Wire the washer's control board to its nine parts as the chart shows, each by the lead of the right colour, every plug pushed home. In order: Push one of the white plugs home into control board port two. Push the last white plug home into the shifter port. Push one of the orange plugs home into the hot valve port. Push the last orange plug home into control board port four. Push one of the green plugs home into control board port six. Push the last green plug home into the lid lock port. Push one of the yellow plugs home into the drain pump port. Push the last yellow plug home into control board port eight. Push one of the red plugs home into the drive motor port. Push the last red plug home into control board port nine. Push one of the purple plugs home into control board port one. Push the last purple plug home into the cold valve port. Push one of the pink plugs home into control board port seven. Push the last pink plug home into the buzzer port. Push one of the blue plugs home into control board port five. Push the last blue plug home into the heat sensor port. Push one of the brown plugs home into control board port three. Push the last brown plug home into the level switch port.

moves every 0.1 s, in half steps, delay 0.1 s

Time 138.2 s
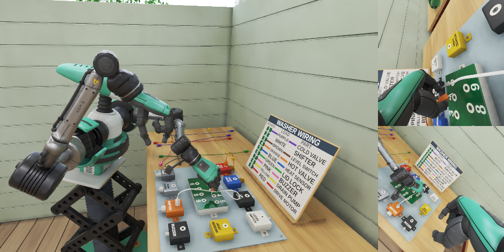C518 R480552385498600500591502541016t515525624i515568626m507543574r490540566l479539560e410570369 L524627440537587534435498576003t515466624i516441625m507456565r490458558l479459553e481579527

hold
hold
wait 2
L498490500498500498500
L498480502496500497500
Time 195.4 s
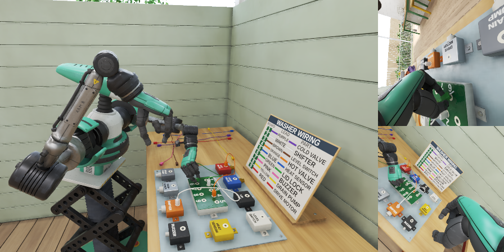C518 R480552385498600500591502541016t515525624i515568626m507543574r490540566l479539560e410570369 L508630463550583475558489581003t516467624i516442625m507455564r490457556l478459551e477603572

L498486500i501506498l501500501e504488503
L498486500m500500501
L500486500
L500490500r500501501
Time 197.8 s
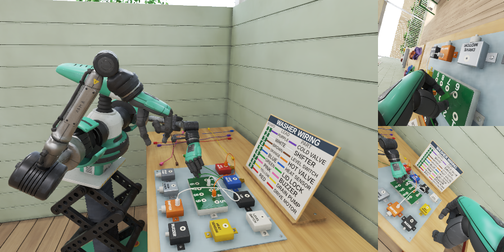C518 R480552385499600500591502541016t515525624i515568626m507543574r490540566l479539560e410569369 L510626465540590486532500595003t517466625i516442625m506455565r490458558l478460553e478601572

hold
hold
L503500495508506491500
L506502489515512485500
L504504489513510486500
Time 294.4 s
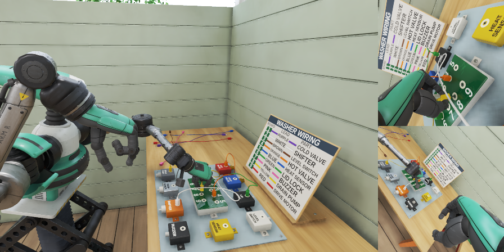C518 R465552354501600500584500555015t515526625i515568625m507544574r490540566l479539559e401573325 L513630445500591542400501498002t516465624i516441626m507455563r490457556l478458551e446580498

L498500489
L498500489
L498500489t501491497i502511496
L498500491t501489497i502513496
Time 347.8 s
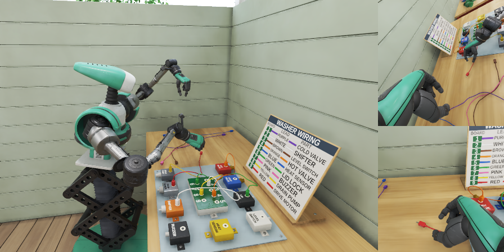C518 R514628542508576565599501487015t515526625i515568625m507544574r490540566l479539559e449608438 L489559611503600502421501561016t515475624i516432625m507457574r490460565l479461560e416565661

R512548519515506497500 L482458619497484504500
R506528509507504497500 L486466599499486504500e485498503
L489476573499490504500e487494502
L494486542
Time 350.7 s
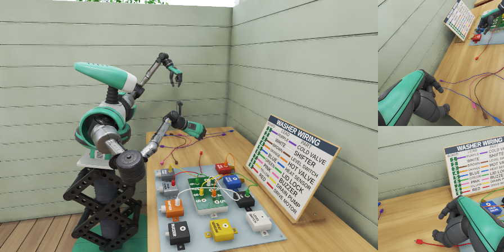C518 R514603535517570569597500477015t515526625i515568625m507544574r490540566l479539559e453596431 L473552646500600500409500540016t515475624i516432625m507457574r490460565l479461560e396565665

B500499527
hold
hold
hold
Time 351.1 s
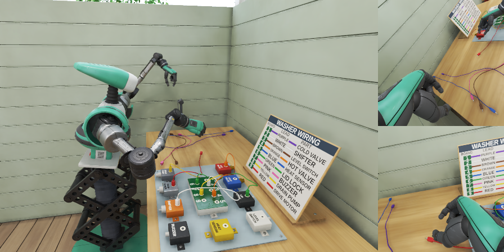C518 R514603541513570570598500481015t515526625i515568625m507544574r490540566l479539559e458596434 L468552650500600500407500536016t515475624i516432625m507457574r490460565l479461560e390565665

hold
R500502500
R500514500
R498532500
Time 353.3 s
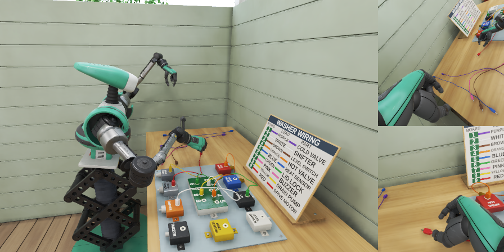C518 R518622545514571569598500481015t515526625i515568625m507544574r490540566l479539559e457605437 L468552650500600500407500536016t515475624i516432625m507457574r490460565l479461560e390565665

R529388488500498502500e525452505
R523412488e519464506
R516438493e513478507
R507470497
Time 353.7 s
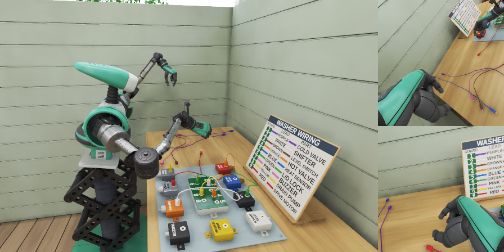C518 R522604543512571569598500482015t515526625i515568625m507544574r490540566l479539559e461597439 L468552650500600500407500536016t515475624i516432625m507457574r490460565l479461560e390565665

hold
hold
hold
B496500500
B485500500
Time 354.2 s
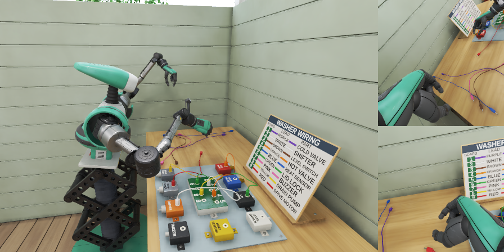C518 R523603543512571569598501482015t515526625i515568625m507544574r490540566l479539559e461597439 L468552650500600500407500536016t515475624i516432625m507457574r490460565l479461560e389565665

B474499500
B472499500
B482499500
hold
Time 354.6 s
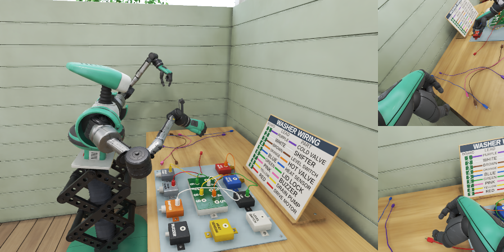C518 R511601540513571569598500482015t515526625i515568625m507544574r490540566l479539559e452597437 L456551647501600501407501536016t515475624i516432625m507457574r490460565l479461560e380565663

hold
hold
hold
hold
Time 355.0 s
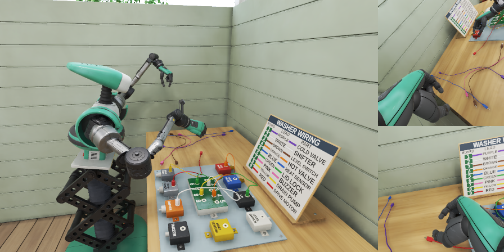C518 R514603541512571569598501482015t515526625i515568625m507544574r490540566l479539559e452597437 L459552648499600500407499536016t515475624i516432625m507457574r490460565l479461560e380565663

hold
hold
hold
hold
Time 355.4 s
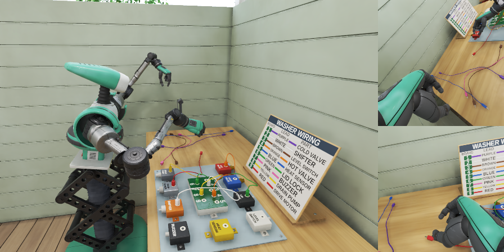C518 R513603541512571569598500482015t515526625i515568625m507544574r490540566l479539559e452597437 L458552648500600500407500536016t515475624i516432625m507457574r490460565l479461560e380565663

hold
R496512499
R498532500
R500562500
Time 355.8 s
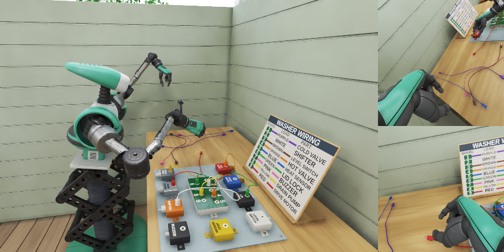C518 R513605541512571569598500482015t515526625i515568625m507544574r490540566l479539559e451598436 L458552648500600500407500536016t515475624i516432625m507457574r490460565l479461560e380565663

R502582502
R501598506
R500600510500502498500e487534503
R502586519
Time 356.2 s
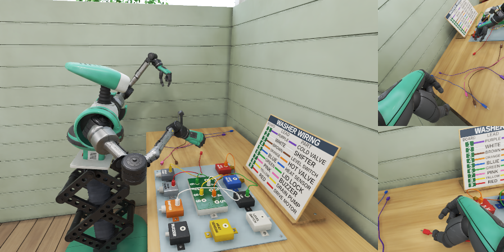C518 R513624542513571569598500482015t515526625i515568625m507544574r490540566l479539559e448605436 L458552648500600500407500536016t515475624i516432625m507457574r490460565l479461560e380565663

R503568523
R504546521
R501528515
R501512506
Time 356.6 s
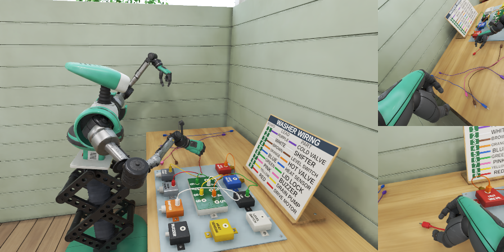C518 R514634546513571569598500482015t515526625i515568625m507544574r490540566l479539559e448610439 L458552648500600500407500536016t515475624i516432625m507457574r490460565l479461560e380565663

hold
hold
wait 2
R503502507
R507506516
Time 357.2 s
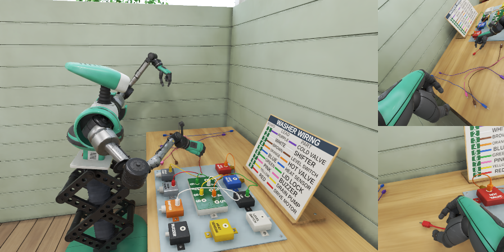C518 R514635547513571569598500481015t515526625i515568625m507544574r490540566l479539559e449610440 L458552648500600500407500536016t515475624i516432625m507457574r490460565l479461560e380565663

R510512529
R515518538
R514522540
R511526535
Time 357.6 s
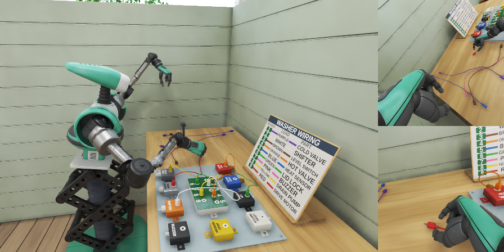C518 R517638554513571569598500481015t515526625i515568625m507544574r490540566l479539559e451614447 L458552648500600500407500536016t515475624i516432625m507457574r490460565l479461560e380565663

R507524524500500500500
R503522513
R501516506
R500510502
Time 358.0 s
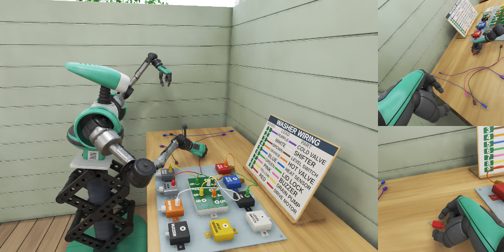C518 R518643557513571569598500482015t515526625i515568625m507544574r490540566l479539559e452616450 L458552648500600500407500536016t515475624i516432625m507457574r490460565l479461560e380565663

R500504502
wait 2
R502502500t499507500i500495500
R502502502500498500500e504492499
Ri500495500
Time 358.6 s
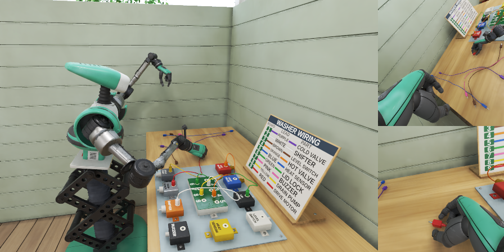C518 R518643557513571570598500482012t516528625i515566625m507544574r490540566l479539559e452616450 L458552648500600500407500536016t515475624i516432625m507457574r490460565l479461560e380565663

Rt499506499i500495500
Rt499506499i500495500
R502500498i501495500
Rt499500500i500498500
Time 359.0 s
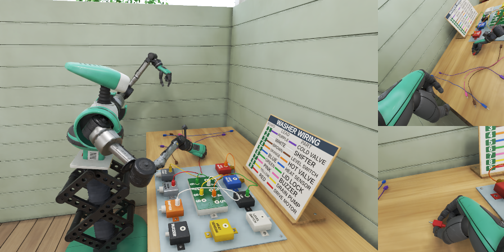C518 R518643558512571570598500482003t516534625i515561626m507544574r490540566l479539559e453615450 L458552648500600500407500536016t515475624i516432625m507457574r490460565l479461560e380565663

Rt499505498i501493498r500500499
Rt500511496i502488496m500500497r500500497l500500497
Rt500508497i501492497l501500497
Rt500508498m500500497r500500497
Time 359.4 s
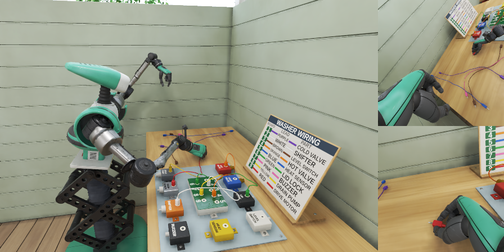C518 R518643558512571570598500482002t516535624i516559626m507544572r490540564l478539558e453615450 L458552648500600500407500536016t515475624i516432625m507457574r490460565l479461560e380565663

R500496500m500500497r500500497l501501498
R500488500498498502500m500500497l500500498
R500472498489498502500m500500497r500500497l500500498
R502454490481498504500m500500497r500500497l500500498
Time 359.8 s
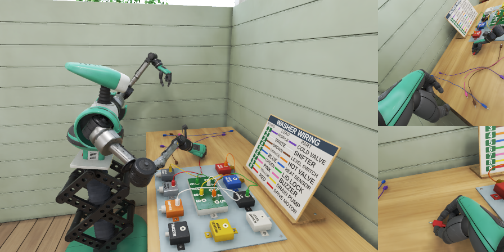C518 R518642557512572569599500483002t516535624i516559625m507544569r490540561l479540555e454614451 L458552648500600500407500536016t515475624i516432625m507457574r490460565l479461560e380565663

R500440480471496504500t500509498i501492498m500500497l500501498
R501428467460492506500m500500497r500501498l500501498
R499420453452488506500t501510497i502490497m500500497r500501498l500501498
R498414438452484506500t501511496i502487496m500500497e526424495
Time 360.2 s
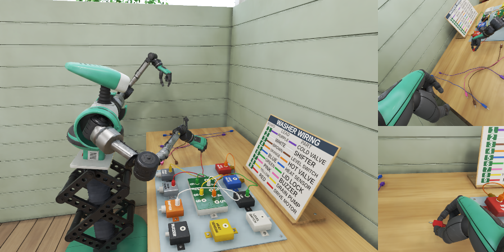C518 R518630552507586551599500487002t516535624i516560626m507544565r490541558l478541553e459603452 L458552648500600500407500536016t515475624i516432625m507457574r490460565l479461560e380565663

R499410426456482505500t502513495i503486495m500501498r500501498l500501499e516424483
R499404414458482504500t502515495i503484494l500501499
R497408405463482503500t502517494i503483493
R497420397465480501500r499501499
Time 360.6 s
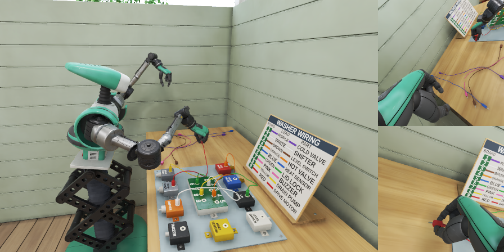C518 R518613535501597524600500499002t516535624i517559626m507545563r490542556l478542551e461590447 L458552648500600500407500536016t515475624i516432625m507457574r490460565l479461560e380565663

R497444387469480500500
R497468377474480499500i502484494
R496486371476482499500
R497496367476482497500t502511496i501489496r500501500e432482425
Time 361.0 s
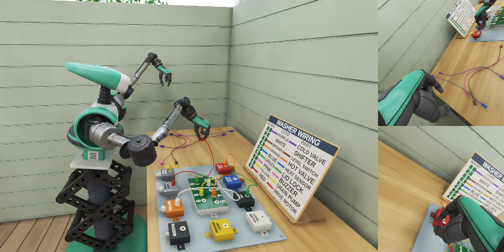C518 R517603512500600504599500512002t516535624i517559625m507545563r490542556l478542551e452585434 L458552648500600500407500536016t515475624i516432625m507457574r490460565l479461560e380565663

R495500366476482497500t501507498i500493498
R493502366478480496500
R493504366478480496500
R495502364478482496500
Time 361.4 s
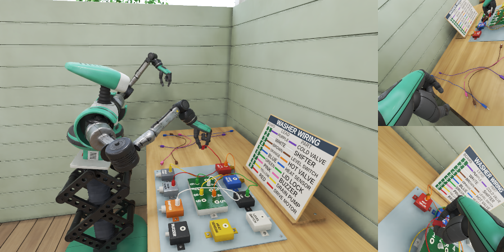C518 R517603484503599489597500526003t516535624i516559626m507545563r490543556l478542551e436582420 L458552648500600500407500536016t515475624i516432625m507457574r490460565l479461560e380565663

R495502364478482496500t501508497i501491497
R493502366479482494500t501508498i501492498
R492510370479482492500i501491497
R492526378479482492500t501510497i501490496
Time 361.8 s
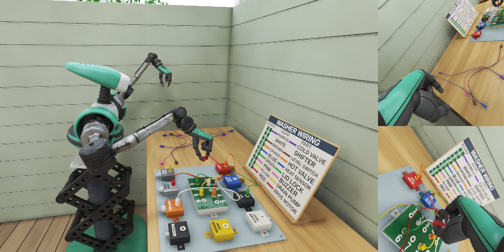C518 R516604457510596475593500538002t516535624i516559626m507545563r490543556l478542551e419578412 L458552648500600500407500536016t515475624i516432625m507457574r490460565l479461560e380565663

R495550397481482492500t501512496i502488496
R494574419483482492500t502514495i502487495
R495584444489486494500t502515495i503485495e456492493
R497578465493492494500t502516494i503483494
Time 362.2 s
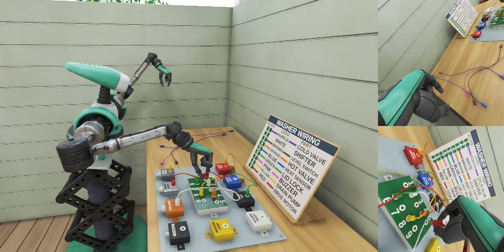C518 R515615437519592465587501549002t517536624i516559625m507545563r490543556l478542551e407574410 L458552648500600500407500536016t515475624i516432625m507457574r490460565l479461560e380565663

R499558484496496497500t501514495i502486495
R499540494t501508498i501491497
R500522500t501507498i501493498
hold
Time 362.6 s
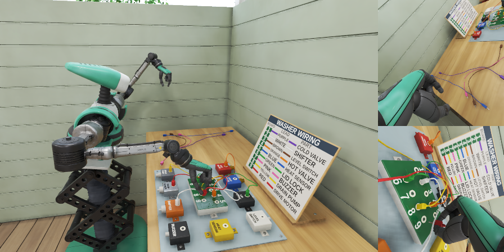C518 R516626433521591464586501551002t517535624i516559625m507545563r490543556l478542551e406574410 L458552648500600500407500536016t515475624i516432625m507457574r490460565l479461560e380565663

hold
hold
hold
R501508506
R504516509498498502500
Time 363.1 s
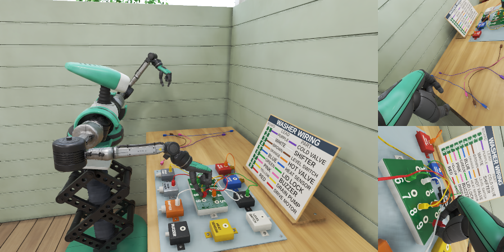C518 R516627433521591464586500551002t517535624i516559626m507545563r490543556l478542551e406574410 L458552648500600500407500536016t515475624i516432625m507457574r490460565l479461560e380565663

R505516507
R506510499t499508498i501492498m500499501l501499501
R505508497
R505508497
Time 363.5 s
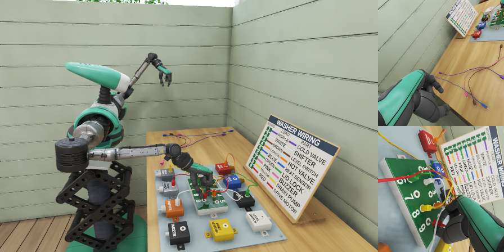C518 R517630434521591463585502552002t516535624i516560626m507545563r490543556l478542551e408575410 L458552648500600500407500536016t515475624i516432625m507457574r490460565l479461560e380565663

R502506498
R500504500i501491497
R497502504
R494500507
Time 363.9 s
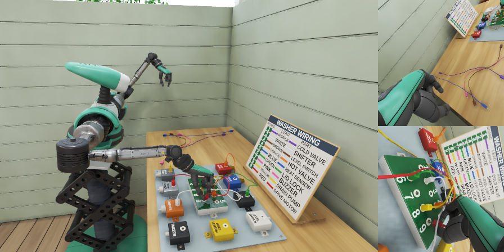C518 R517631434521591463585501552002t516535624i516559626m507544564r490543556l478541552e408575410 L458552648500600500407500536016t515475624i516432625m507457574r490460565l479461560e380565663

R494500507t501509497i502490497
R494500507
R494502507t501511496i502488496m500501499
R494502509t501512496i502486495l500501499
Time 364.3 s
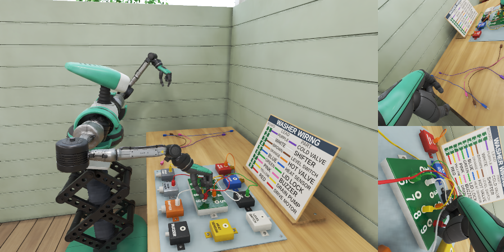C518 R516630436521591463585501552002t515535624i516559626m507544564r490543556l478541552e408575410 L458552648500600500407500536016t515475624i516432625m507457574r490460565l479461560e380565663

Rt501514496i502485495
Rt502516495i503483494
Rt502514496i503485495
Rt502515495i503483494
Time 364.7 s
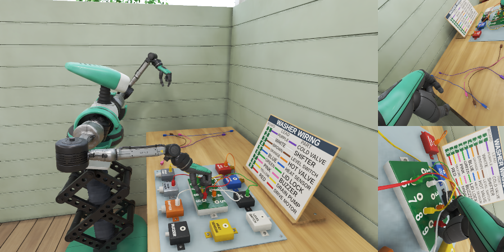C518 R516631437521591463585502552001t514536624i516559626m507545563r490543556l478542551e408575410 L458552648500600500407500536016t515475624i516432625m507457574r490460565l479461560e380565663

Rt503517494i503481493
hold
Rt503518493i503480492
Rt503519493
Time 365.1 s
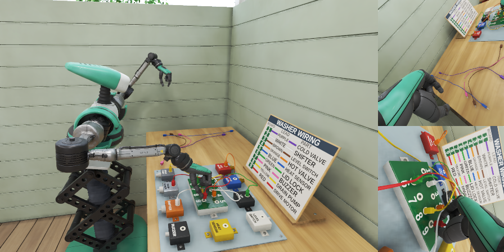C518 R516631437521591463585502552001t514536624i516559626m507545563r490543556l478542551e408575410 L458552648500600500407500536016t515475624i516432625m507457574r490460565l479461560e380565663

R498500500t503520493i504479492
R498500500500500498500t503518494i504481493
R498502500t503520493i504479492
R496506499
